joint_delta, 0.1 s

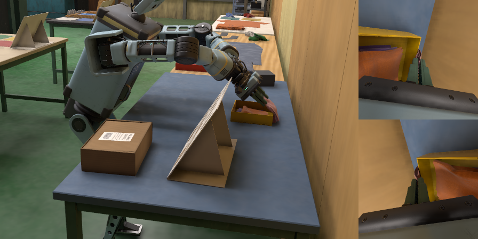R joints 125 11 -122 76 48 -52 4, 725 -78 94, 78 -4 -63, -63 2 -78, 3. L joints 123 5 -119 68 51 -48 -2, 733 20 91, 77 -5 -63, 63 -3 77, 4. Torso joints 417. Base. Camera 646 -1947 662, -15 93 -34, 98 18 3

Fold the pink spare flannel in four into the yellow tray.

R501505503513519493490497 L501507503516518492491499
